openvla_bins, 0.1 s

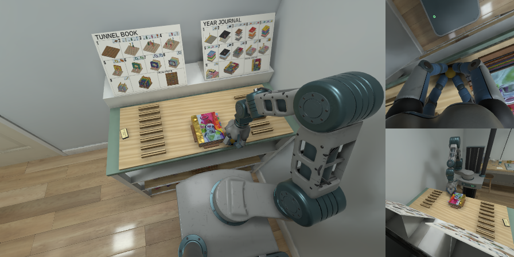R 205 61 793, 1 53 85, -55 -71 44, 22, tips 0 -19 158, 22 0 158, 0 22 158, -20 0 157. Base. Head -10 58. Camera 738, 0 -53 -85

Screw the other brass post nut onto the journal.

128 128 128 128 128 128 36 128 129 128 129 128 128 128 129 128 128 128 128 128 128 128 128 128
